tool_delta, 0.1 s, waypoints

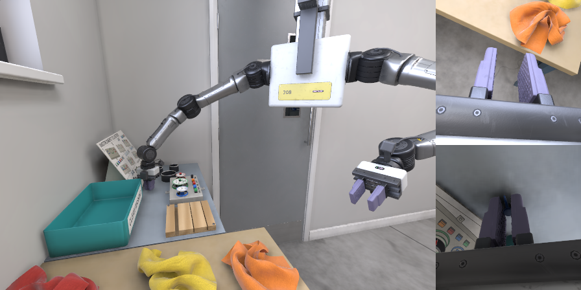R -348 420 921, -1 100 0, 98 1 -20, 11. L 349 238 437, -75 50 -43, -50 0 87, 29. Base. Camera 1292, 0 22 98, 100 1 0

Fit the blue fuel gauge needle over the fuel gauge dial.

R498505480500500489489 L501500500500500500500 B500500500
